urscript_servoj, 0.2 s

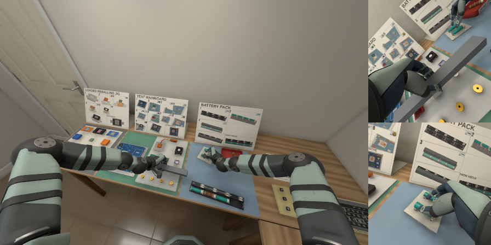R joints 85 31 48 90 1 40 -14, 598 -118 55, 30 50 -81, 91 -42 8, 13, tips 13 22 105, 13 57 106, 5 36 62, -8 34 55. L joints 102 41 39 113 9 28 -51, 486 134 86, 0 -19 -98, -95 30 -6, 24, tips 13 -17 104, 18 -54 106, 4 -54 105, -11 -53 103. Torso joints 804. Base. Camera 139 4 743, 74 3 -67, 4 -100 0
servoj([1.4843, 0.5394, 0.8335, 1.5702, 0.0190, 0.6988, -0.2395]) # right
rq_move(215) # right
set_thumb([0.013, 0.022, 0.105]) # right
set_index([0.013, 0.057, 0.106]) # right
set_middle([0.005, 0.036, 0.062]) # right
set_ring([-0.008, 0.034, 0.055]) # right
servoj([1.7833, 0.7194, 0.6811, 1.9806, 0.1532, 0.4960, -0.8948]) # left
rq_move(179) # left
set_thumb([0.013, -0.017, 0.104]) # left
set_index([0.018, -0.054, 0.106]) # left
set_middle([0.004, -0.054, 0.105]) # left
set_ring([-0.011, -0.053, 0.103]) # left
set_torso([0.804])
set_base([0.000, 0.000, 0.0000])

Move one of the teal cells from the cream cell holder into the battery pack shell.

servoj([1.4579, 0.5326, 0.8369, 1.5628, 0.0141, 0.7464, -0.2200]) # right
set_middle([0.005, 0.037, 0.062]) # right
rq_move(226) # left
set_thumb([0.015, -0.052, 0.091]) # left
set_index([0.018, -0.037, 0.100]) # left
set_middle([0.003, -0.044, 0.101]) # left
set_ring([-0.010, -0.048, 0.101]) # left
set_base([0.000, 0.000, 0.0001])
